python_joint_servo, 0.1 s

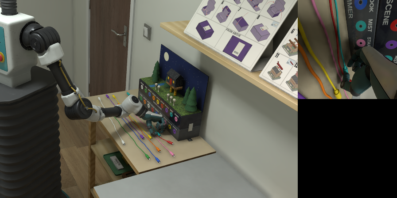R joints 3 25 69 -32 -53 26, 393 -573 6, -26 -65 -72, 93 -38 0, 8, tips 17 31 106, 18 63 107, 6 44 74, -10 40 66, -21 39 60. Torso joints 424. Base. Camera -1041 -1294 1067, 77 43 -47, 52 -85 8
arm.servo_j([0.055, 0.439, 1.196, -0.565, -0.918, 0.460])
arm.gripper.move(0.008)
arm.move_thumb(0.017, 0.031, 0.106)
arm.move_index(0.018, 0.063, 0.107)
arm.move_middle(0.006, 0.044, 0.074)
arm.move_ring(-0.010, 0.040, 0.066)
arm.move_little(-0.021, 0.039, 0.060)
torso.move(0.424)
base.move(0.000, 0.000, 0.000)

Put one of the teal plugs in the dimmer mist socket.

arm.servo_j([0.082, 0.436, 1.164, -0.568, -0.906, 0.456])
arm.gripper.move(0.009)
arm.move_thumb(0.017, 0.030, 0.106)
arm.move_index(0.018, 0.064, 0.108)
arm.move_ring(-0.010, 0.041, 0.066)
